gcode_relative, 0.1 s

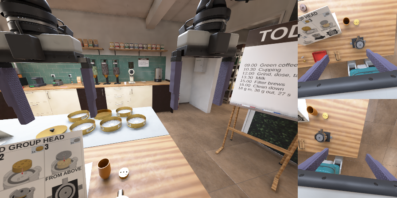R 389 -210 466, 0 0 -100, 0 -100 0, 128. L 420 138 451, 0 0 -100, 0 -100 0, 128. Base. Head -13 18. Camera 163 -20 562, 93 -21 -31, -22 -98 0

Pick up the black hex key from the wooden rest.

M100 (base) 3.6 0.1 0.1
